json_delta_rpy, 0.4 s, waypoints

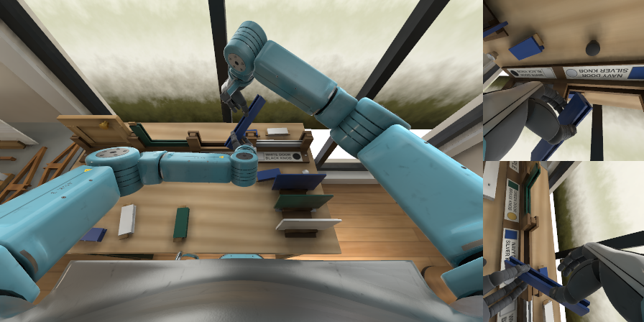R 570 2 222, 3 -33 -94, 77 61 -19, 34, tips 15 22 125, 24 72 126, 6 71 125. L 532 14 136, 92 38 -6, -21 62 76, 30, tips 15 -25 124, 24 -69 125, 7 -70 125. Base. Head 0 56. Camera 132 0 571, 56 0 -83, 0 -100 0

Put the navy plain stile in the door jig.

{"right": {"position": {"x": -0.1, "y": -10.5, "z": -21.1}, "rotation": {"roll": 0.0, "pitch": 0.2, "yaw": -0.2}, "thumb": {"thumb_x": 0.1, "thumb_y": 2.5, "thumb_z": 0.0}, "index": {"index_x": 0.0, "index_y": -2.0, "index_z": 0.0}, "middle": {"middle_x": 0.0, "middle_y": 0.1, "middle_z": 0.4}}, "left": {"position": {"x": 0.1, "y": 0.6, "z": 0.2}, "rotation": {"roll": -0.1, "pitch": -0.1, "yaw": 0.0}, "grip": 0.16, "thumb": {"thumb_x": 5.3, "thumb_y": -37.9, "thumb_z": -16.0}, "index": {"index_x": -2.7, "index_y": 20.5, "index_z": -7.1}, "middle": {"middle_x": -2.0, "middle_y": 21.0, "middle_z": -9.0}}, "base": {"forward": 0.2, "left": 0.1, "turn_left": 0.0}}
